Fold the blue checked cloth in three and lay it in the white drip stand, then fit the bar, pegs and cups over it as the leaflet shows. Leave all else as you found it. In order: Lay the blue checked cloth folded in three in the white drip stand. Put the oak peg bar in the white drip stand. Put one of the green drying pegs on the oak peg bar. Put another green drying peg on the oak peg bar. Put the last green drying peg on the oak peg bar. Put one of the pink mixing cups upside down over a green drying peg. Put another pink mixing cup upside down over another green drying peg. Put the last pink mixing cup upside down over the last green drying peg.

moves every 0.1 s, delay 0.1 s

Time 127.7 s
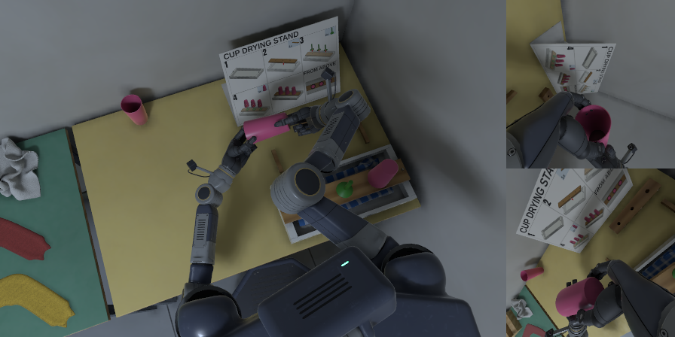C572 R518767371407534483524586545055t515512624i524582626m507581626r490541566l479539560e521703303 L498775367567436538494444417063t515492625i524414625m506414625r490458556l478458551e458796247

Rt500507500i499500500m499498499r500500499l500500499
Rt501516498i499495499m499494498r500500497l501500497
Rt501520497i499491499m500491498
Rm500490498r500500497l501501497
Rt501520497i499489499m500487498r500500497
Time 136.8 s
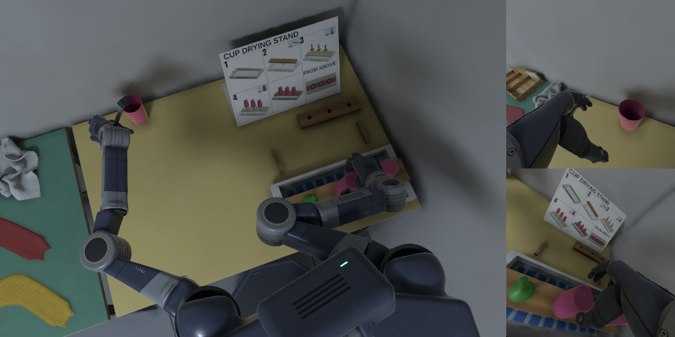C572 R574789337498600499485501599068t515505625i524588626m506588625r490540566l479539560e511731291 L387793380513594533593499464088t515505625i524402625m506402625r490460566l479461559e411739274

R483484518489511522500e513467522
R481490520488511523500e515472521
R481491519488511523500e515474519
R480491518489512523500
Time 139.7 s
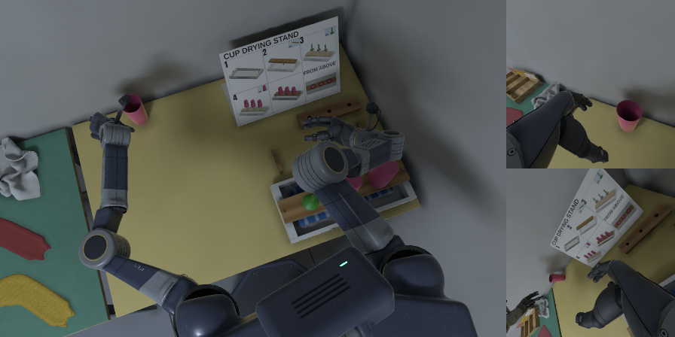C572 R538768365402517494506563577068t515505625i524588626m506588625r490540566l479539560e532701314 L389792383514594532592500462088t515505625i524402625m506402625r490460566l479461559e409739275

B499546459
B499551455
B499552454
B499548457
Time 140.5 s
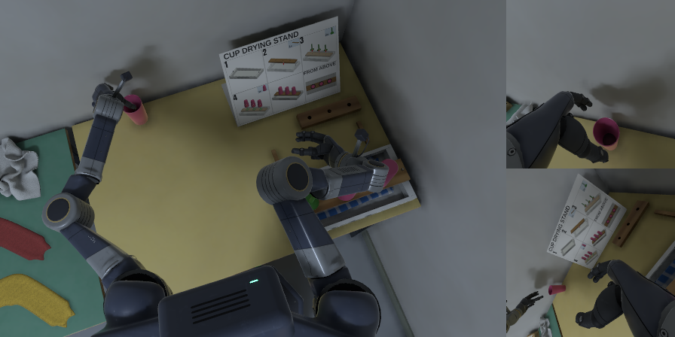C572 R530768355403518517524563574068t515505625i524588626m506588625r490540566l479539560e515702307 L389793406521593528581499442088t515505625i524402625m506402625r490460566l479461559e387739297

hold
hold
hold
R497499499500500500500
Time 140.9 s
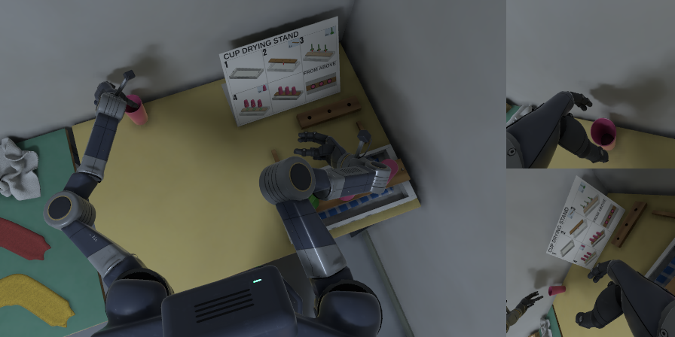C572 R532768355403517517524563574068t515505625i524588626m506588625r490540566l479539560e515702307 L391792406521594528581500441088t515505625i524402625m506402625r490460566l479461559e386739298

hold
hold
hold
hold
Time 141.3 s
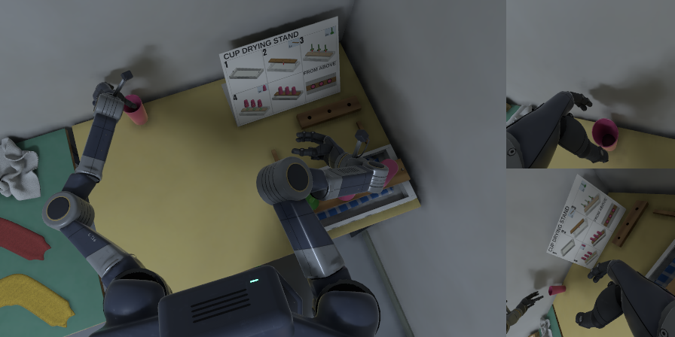C572 R531768355403517517524563574068t515505625i524588626m506588625r490540566l479539560e515701306 L389792406521593528581499442088t515505625i524402625m506402625r490460566l479461559e386739298

L501515500
L500533501
L501541503500501501500
L503539505
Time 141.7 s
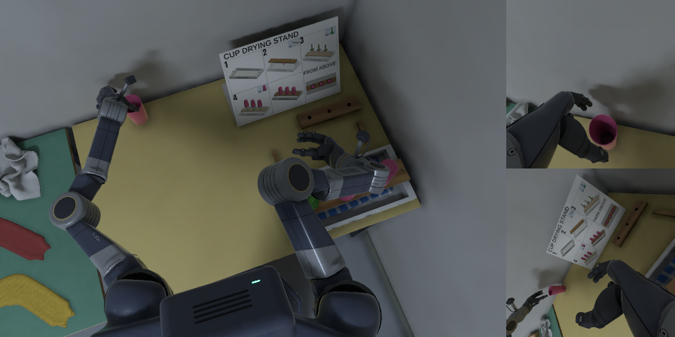C572 R531768355403517517524563574068t515505625i524588626m506588625r490540566l479539560e515701306 L390802407521594528581499441088t515505625i524402625m506402625r490460566l479461559e388743298

L506534506e519513512
L507527506501500500500e519509512
L505514503
hold
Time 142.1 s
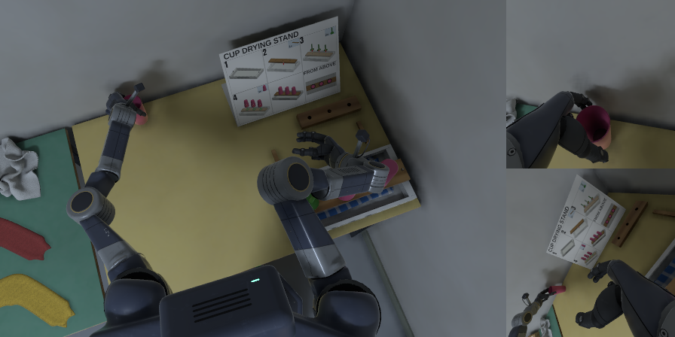C572 R531768355403517517524563574068t515505625i524588626m506588625r490540566l479539560e515701306 L391816410521594528580500441088t515505625i524402625m506402625r490460566l479461559e395749302

hold
L500499498
Lt500497500i500505500m500505500
Lt500489500i500513500m500512500
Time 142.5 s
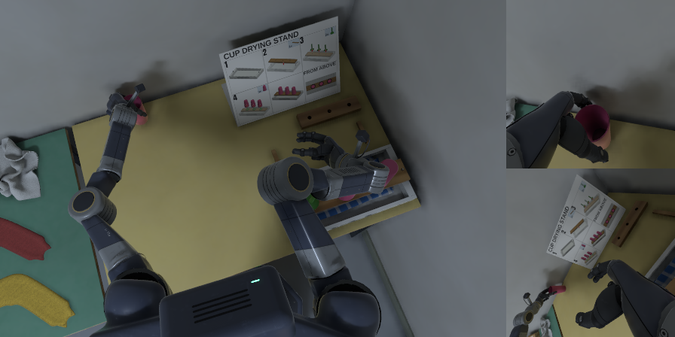C572 R531768355403517517524563574068t515505625i524588626m506588625r490540566l479539560e515701306 L391816410521594529581500441087t515504625i524402625m506402625r490460566l479461559e395749303

Li500512500m500512500
Lt500490499i500512500m500512500
Lt500491499i500505500m501505500
Lt500498500i500501500m500501500
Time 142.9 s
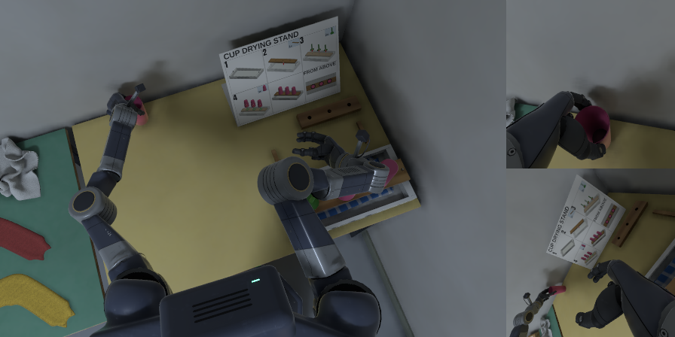C572 R531768355403517517524563574068t515505625i524588626m506588625r490540566l479539560e515701306 L391816410521594528581500441064t515495624i524416625m506415625r490460566l479461559e396749303

Lt500489500i499504500m500503499r500500498l500499498
Lt501482500i499509500m500508499r500500497
L501495499t501480499m500509498r500500497l501500497
R500499497 L501483499t501479498i499512499m500512498r500500497l501500498
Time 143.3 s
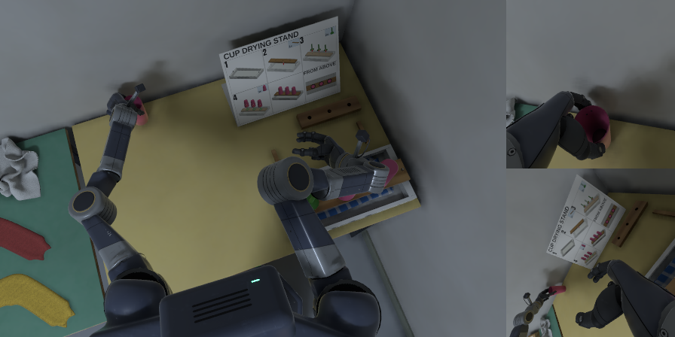C572 R531768355403517517524563574068t515505625i524588626m506588625r490540566l479539560e515701306 L391816410521594528581500441063t515493624i524415625m506415625r490460564l479460557e396749303

R500499496500501500500 L502468498r500500497l501500498
L507455496499499498500r500500497l500500498
L513449493497498495500r500500497l500500498e490477500
L527457487493497489500e494478501
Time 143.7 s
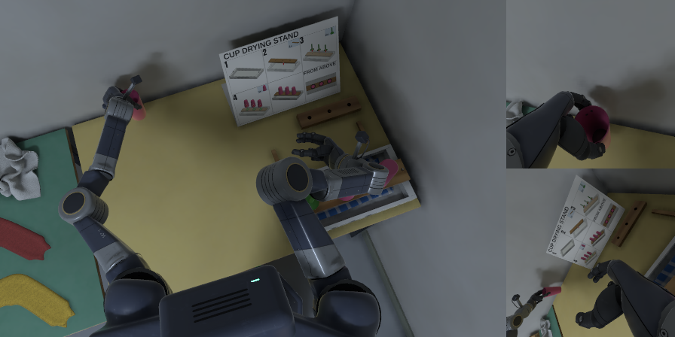C572 R531768354403517518525563574068t515505625i524588626m506588625r490540566l479539560e514701306 L393802410523593528581498442062t515493624i524416625m506416625r490460560l479461554e392745301

L540469480490495483500r500499497l500499498e499486504
L549480477488493479500e504494506
L550488476487493477500e506500506
L551491475486493476500t502478498r499499499l500499499e507503505
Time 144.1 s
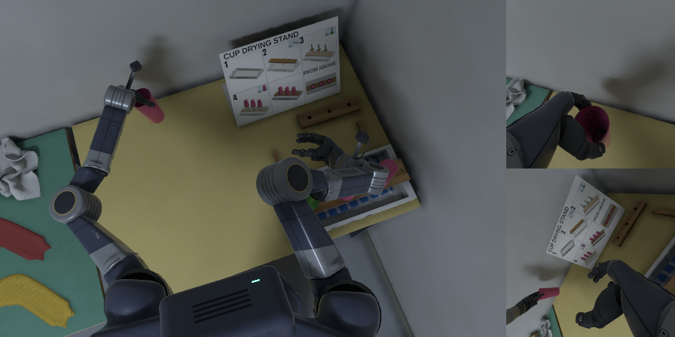C572 R531768354403517518525563574068t515505625i524588626m506588625r490540566l479539560e514701306 L411790401544588518582469451062t515493624i524416625m506416625r491459557l479460552e390738302

L551491474486493477500e507505504
L552492474487493477500e507507505
L552492474487493477500r500498499l500499499e506511501
L552492474487493476500e507514502
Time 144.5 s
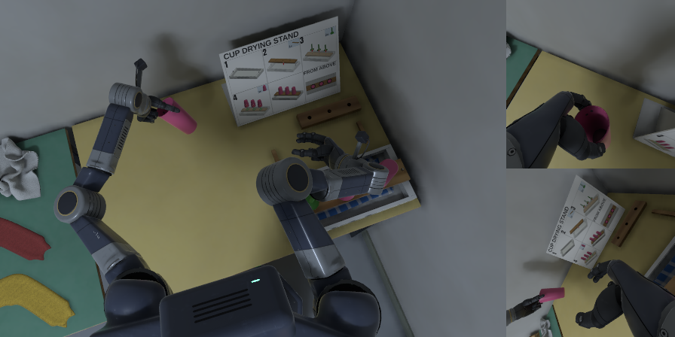C572 R531768354403517518525563574068t515505625i524588626m506588625r490540566l479539560e514701306 L433786390570571508570435469062t516493624i524416625m506416625r490458556l478459551e391740302

L552493473486493476500e508517501
L552493473486494477500e508520498
L552493473487494477500e509523497
L552493473487493477500e509526495
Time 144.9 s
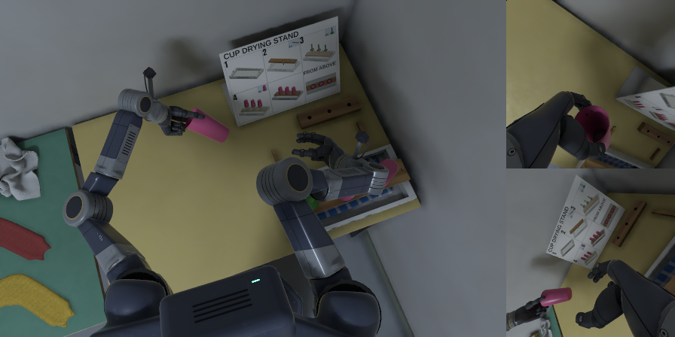C572 R531768354403517518525563574068t515505625i524588626m506588625r490540566l479539560e514701306 L455782379589545505545411491062t516493624i524416625m506416625r490457556l478458551e393747302

L552493473487493477500e510527493
L551493474487493477500e512529492
L550493474488493478500e514530490
L544494477489494481500e514528490
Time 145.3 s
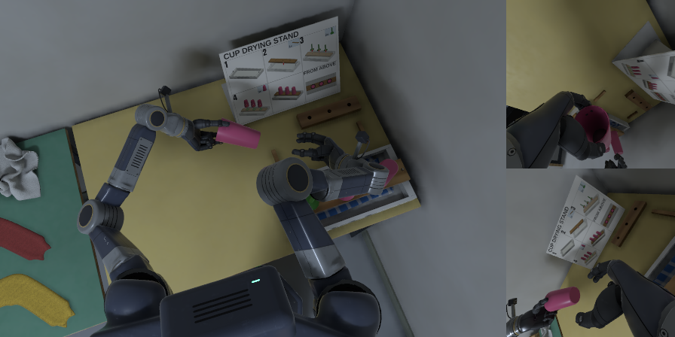C572 R531768354403517518525563574068t515505625i524588626m506588625r490540566l479539560e514701306 L478778368598514510513402512062t516493624i524416625m506416625r490457556l478458551e397759298

L536495481491495484500e513523491
L527496485493497488500e510517493
L519497489496498492500e508511495
L510498494498499495500
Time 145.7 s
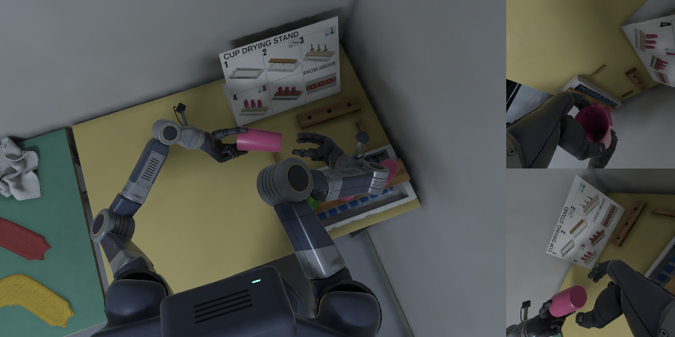C572 R531768354403517518525563574068t515505625i524588626m506588625r490540566l479539560e514701306 L492775361598494516490404525062t516493624i524416625m506416625r490457556l478458551e402770294

hold
hold
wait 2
L500500499
R500499498
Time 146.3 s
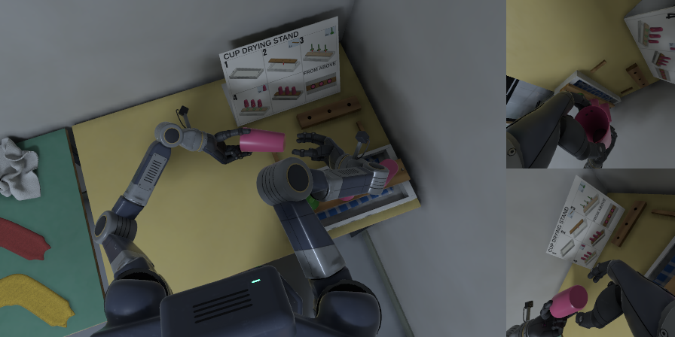C572 R531768354403517518525563574068t515505625i524588626m506588625r490540566l479539560e514701306 L494775361598492517487404526062t516493624i524416625m506416625r490457556l478458551e403771293

L500500498
hold
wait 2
R489501502500499500500
R478503505500498499500
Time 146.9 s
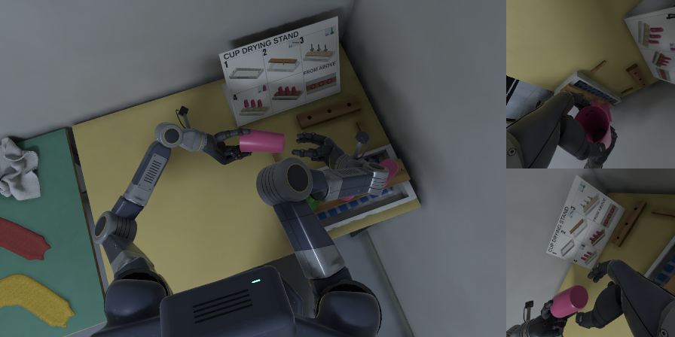C572 R531768354403517518525563574068t515505625i524588626m506588625r490540566l479539560e514701306 L494775361598492517487404526062t516493624i524416625m506416625r490457556l478458551e403771293

R474504504
R476504503500499500500
R478504502 L500499499
R481504502e483509492
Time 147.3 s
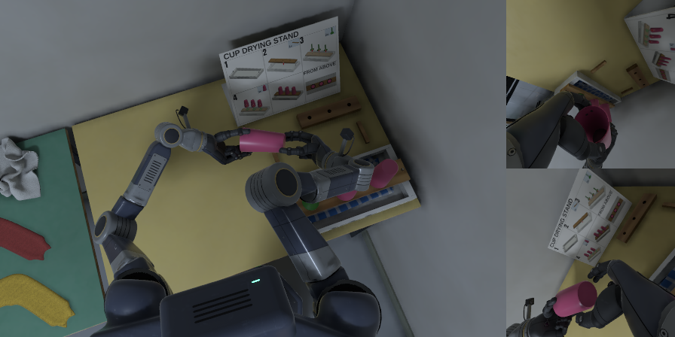C572 R520770356403518516523563574068t515505625i524588626m506588625r490540566l479539560e507701303 L493775361598492517487404526062t516493624i524416625m506416625r490457556l478458551e403771293

R489502501e486510494
hold
hold
hold
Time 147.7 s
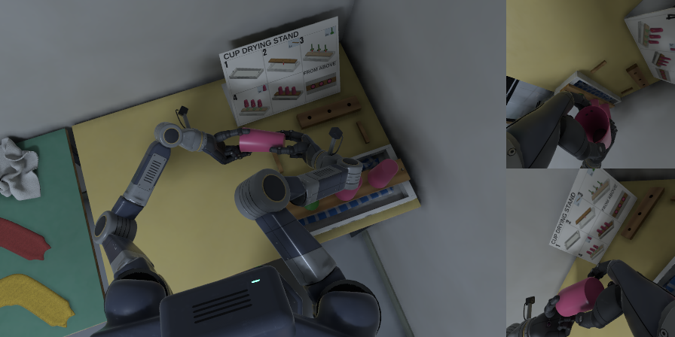C572 R515771357403518515523563574068t515505625i524588626m506588625r490540566l479539560e502704300 L493775361598492517487404526062t516493624i524416625m506416625r490457556l478458551e403772293

R501499498
Rt500503500i500497500m500496500
Rt500511500i500489500m500488500
Rt500511500i500489500m500488500
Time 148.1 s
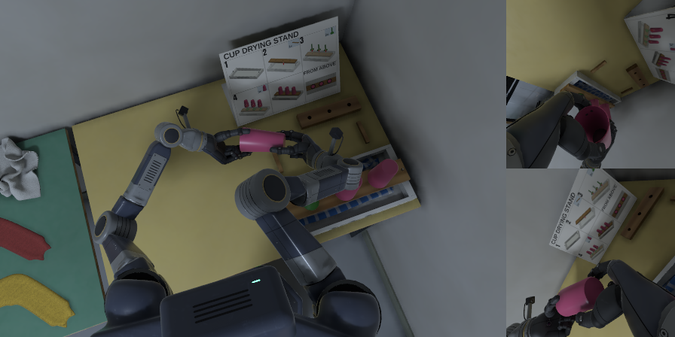C572 R515771357403518515523563574064t515507625i524586626m506586625r490540566l479539560e502704300 L493775361598492517487404526062t516493624i524416625m506416625r490457556l478458551e403772293

Rt500510500i500491500m500495500
Rt501502499i500499499m500499499
Rt501510499i499496499m500495498r500500498l500500498
Rt501518498i499492499m500491498r500500497
Rt501520497i499491499m500490498r500500497l501500497
Rt501521497i499489499m500488498r500500497
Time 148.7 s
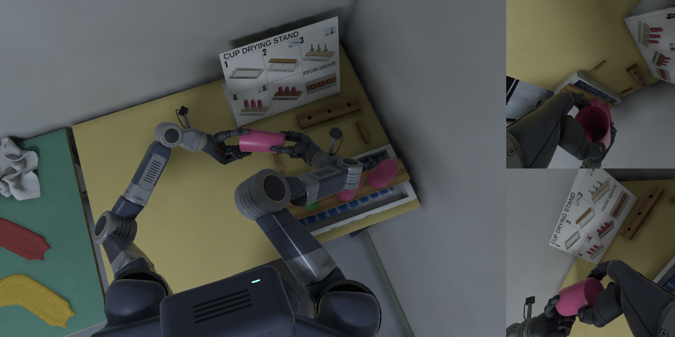C572 R515771357403518515523563574052t515513624i523580625m506580625r490540563l479539557e502704300 L493775361598492517487404526062t516493624i524416625m506416625r490457556l478458551e403772293

Ri499488499r500500497l501501498
Rr500500497l501500498
Rr500500497l500500498
hold
Rr500501497l500500498 Lt500484500i499508500m500508499
L500500499t500495500i500503500m500503500
Lt500501500i500499500m500499500
Rr500501499l500501499 Lt500502500i500498500m500498500
Lt500502500i500497500m500497500
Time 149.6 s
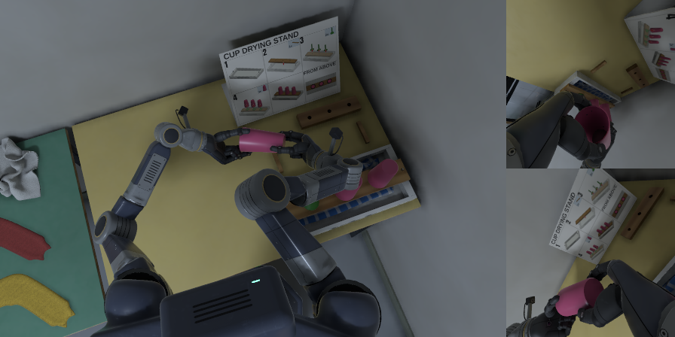C572 R515771357403518515523563574052t515513624i524580625m506579625r490541557l479540552e502704300 L493775361598492517487404526066t515495624i524415625m506415625r490457556l478458551e403772293

Lt500503500i500496500m500496500
Ri499489499r499501499l500501499 Lt500510500i500488500m500488500r500502504l500502503
Lt500508500r500501503l500501503
Lr500502506l501502506
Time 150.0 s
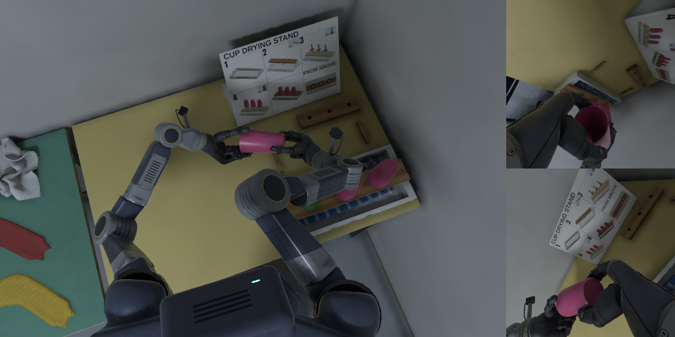C572 R515771357403518515523563574052t515513624i524580626m506579625r490542556l478541551e502704300 L493775361598492517487404526083t515503625i524405626m506405625r490458558l478459552e403772293

Lr500501504l500501504
Lr500500504l500500503
L500499498r500500502l500500502
L498500499r500500502
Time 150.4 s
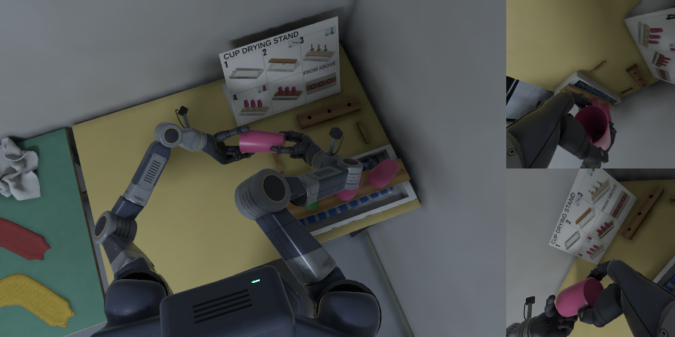C572 R515771357403518515523563574052t515513624i524580626m506579625r490542556l478541551e502704300 L493775361598492517487404526088t515505624i524402626m506402625r490459563l478460557e403772293

L492501500r500500502
R503499499 L486502501r500500502l501500501
R517496496500500499500 L477504502500500501500r500501501
R530493493501498497500 L472506504501500502500r500501501
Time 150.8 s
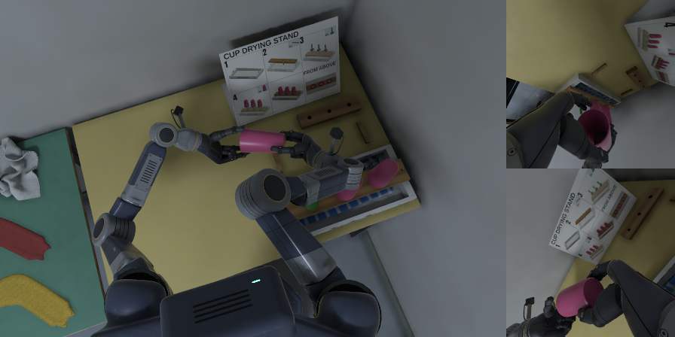C572 R516771357403518515523563574052t515513624i524580626m506579625r490542556l478541551e503704300 L489776361598492517488404526088t515505624i524402626m506402625r490459566l479460559e402772292

R531492488504493490500 L474508505503500503500l500501501
R524491485507488483500e502502502 L480509505503500504500e493494499
R516491483509486479500e495501497 L489505502502501503500
R512492483509485478500 L496501500
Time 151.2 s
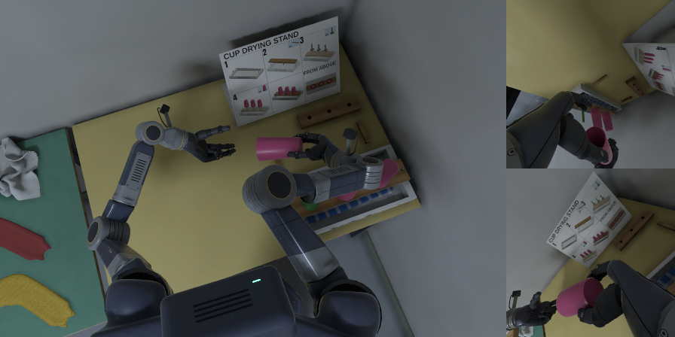C572 R528768352407535506525553581052t515513624i524580626m506579625r490542556l478541551e506705303 L478780364598496517492403523088t515505624i524402626m506402625r490460566l479461560e399771289

R510492483509484478500
R511492483509484478500
R511493483509485478500
R510494482509485478500e486506490
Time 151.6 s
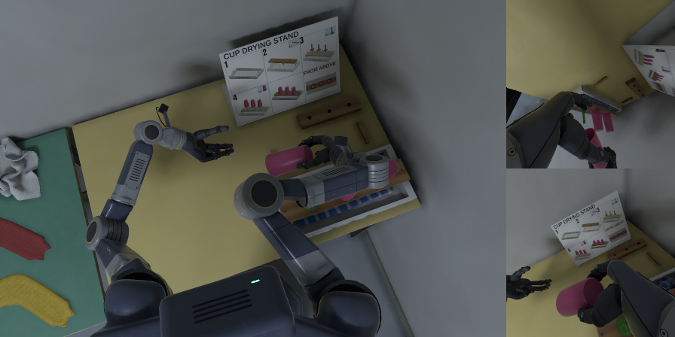C572 R533766344424565493519533592052t515513624i524579626m506579625r490542556l478541551e500707300 L478780364599496516492403523088t515505624i524402626m506402625r490460566l479461560e398770290

R509493482509485478500e486506489
R510493482509485478500e486508489
R510494482509485478500
R509494482509485478500
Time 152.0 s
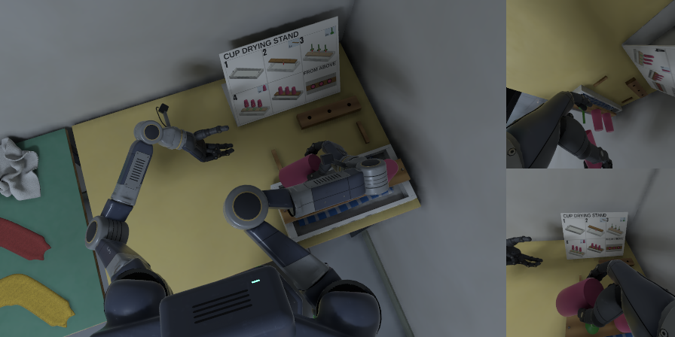C572 R538764336453587489506516599052t515513624i524579626m506579625r490542556l478541551e493710294 L478780364599496516492403523088t515505624i524402626m506402625r490460566l479461560e398770290

R509494481509484478500
R509496481509484479500
R509502482508486480500e487516486
R508510484507488482500
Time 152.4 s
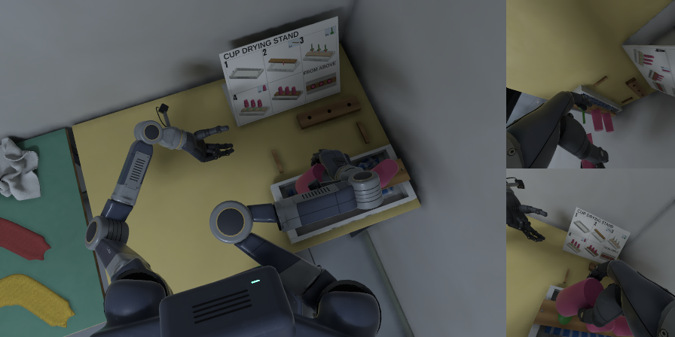C572 R543763329486599495486503599052t515513624i524579626m506579625r490542556l478541551e486717288 L478780364599496516492403523088t515505624i524402626m506402625r490460566l479461560e398770290

R506519489505492489500
R503524495502497496500
R502517499
hold
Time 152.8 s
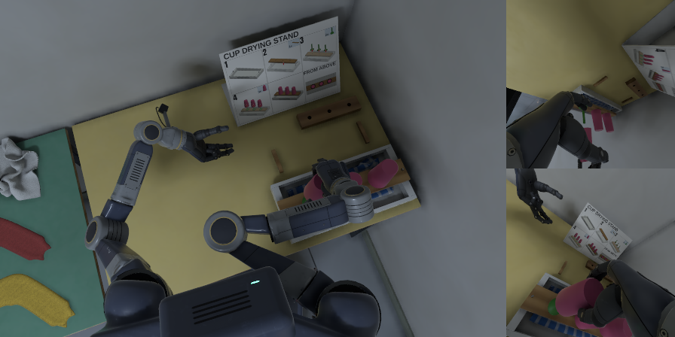C572 R546771326500600500477500597052t515513624i524579626m506579625r490542556l478541551e482725284 L478780364599496516492403523088t515505624i524402626m506402625r490460566l479461560e398770290

hold
hold
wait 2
R501500499t503521496r500501500
L502499499
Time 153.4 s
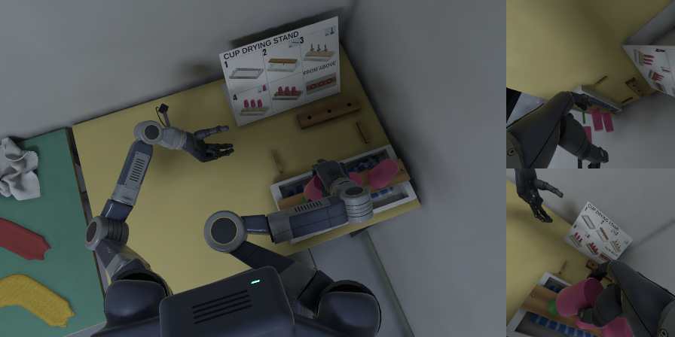C572 R546772326500600500477500597052t515513624i524579626m506579625r490542556l478541551e482726284 L478780364599496516492403523088t515505624i524402626m506402625r490460566l479461560e398770290

hold
hold
Rt501521497i499489498
hold
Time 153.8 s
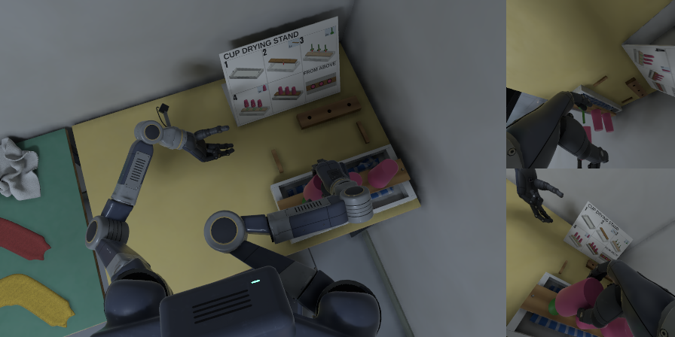C572 R546772326500600500477500597052t516512624i524579626m506579625r490543556l478541551e482726284 L478780364599496516492403523088t515505624i524402626m506402625r490460566l479461560e398770290

R501506499499500500500
R502519501498500500500
R503531502498500500500e504513503
R503539501e502516501
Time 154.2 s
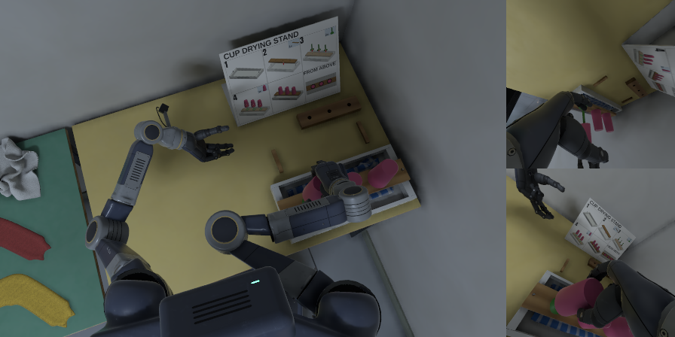C572 R546777326500600498477502597052t516512624i524579625m506578625r490543556l478541551e483728284 L478780364599496516492403523088t515505624i524402626m506402625r490460566l479461560e398770290

R502542499t500522497i499490499e502519499
R501542498
R500535499
R501525499
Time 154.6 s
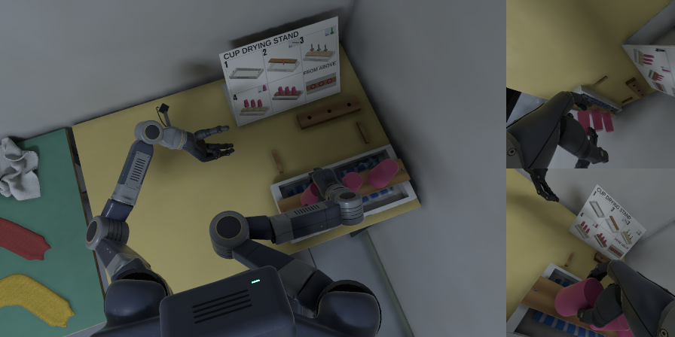C572 R546796327500600497477503597052t515512624i524579625m506578625r490543556l478541551e484736284 L478780364599496516492403523088t515505624i524402626m506402625r490460566l479461560e398770290

R501517499
R501513498
R501508498
R501503499
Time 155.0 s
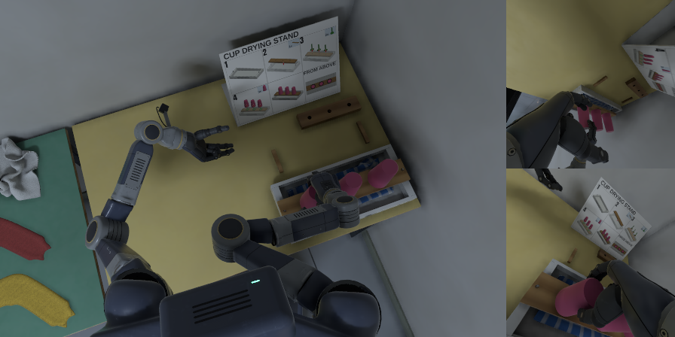C572 R546803327500600498477502597052t515512624i524579625m506578625r490543556l478541551e484741283 L478780364599496516492403523088t515505624i524402626m506402625r490460566l479461560e398770290

R501502499
hold
hold
R501500499500500500500
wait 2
R501500499
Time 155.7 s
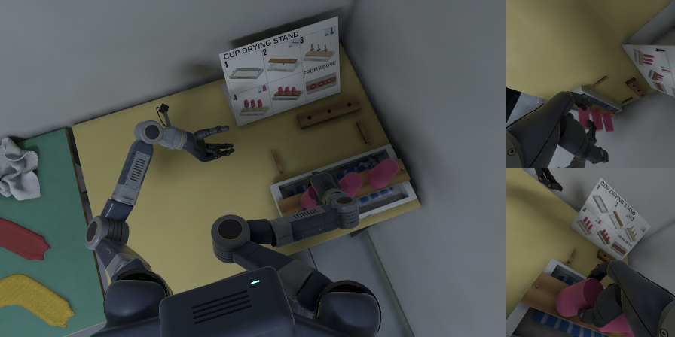C572 R546803327500600498477502597052t515512624i524579625m506578625r490543556l478541551e484741282 L478780364599496516492403523088t515505624i524402626m506402625r490460566l479461560e398770290

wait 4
R501500499
hold
hold
hold
Rt500518498i499492499m500492498
R501501499t500507500i500497500m500497500
R501502499t500499500i500501500m500501500
R501502499499500500500t500498500i500502500m500502500
Rt500498500i500504500m500503500
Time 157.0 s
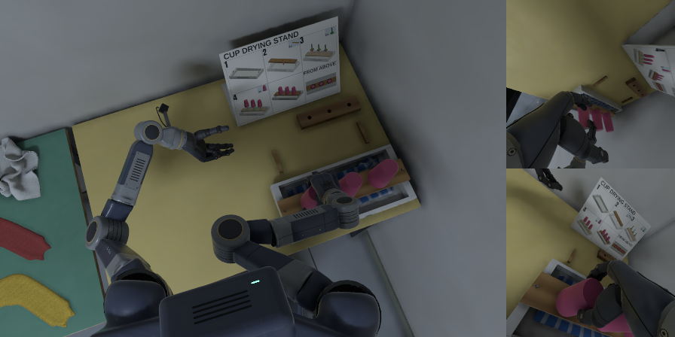C572 R546803327500600498477502597055t515510624i524580625m506579625r490543556l478541551e484741282 L478780364599496516492403523088t515505624i524402626m506402625r490460566l479461560e398770290

Rt500497500i500504500m500504500
Rt500491500i500511500m500511500r500500503l501498502
Rt500493500i500509500m500510500r500497506l501498505
Rr500499504l501498505
